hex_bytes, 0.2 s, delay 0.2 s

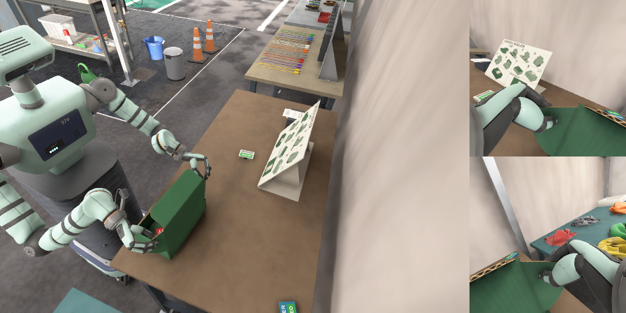R -214 708 319, 84 53 11, 13 0 -99, 0, tips 11 33 104, 17 44 105, 2 46 106. L -84 708 571, 39 53 -75, -89 0 -46, 0, tips 12 -30 104, 17 -42 105, 4 -44 106. Base. Camera 1695, 3 72 69, 100 -4 0

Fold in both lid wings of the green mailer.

7FF77F7F875A804867FE28008008008008008008008008008058867F389A805798FE580080080080080080080680D7F6800800800
